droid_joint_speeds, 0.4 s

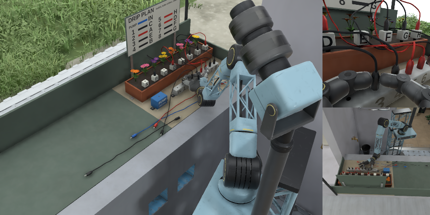R joints 69 56 16 104 -10 -61 79, 596 -742 972, 65 -75 -9, -75 -66 2, 10, tips 0 -18 157, 30 96 176, 0 15 161, -30 94 176. Torso joints 516. Camera -88 957 2276, 36 -67 -65, -88 -47 0

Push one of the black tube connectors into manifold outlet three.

[0.03, -0.11, 0.01, 0.18, 0.00, -0.05, 0.00, 0.83, 0.000, -0.024, 0.003, 0.000, 0.044, -0.025, 0.000, 0.026, 0.002, 0.000, 0.042, -0.023, 0.000]
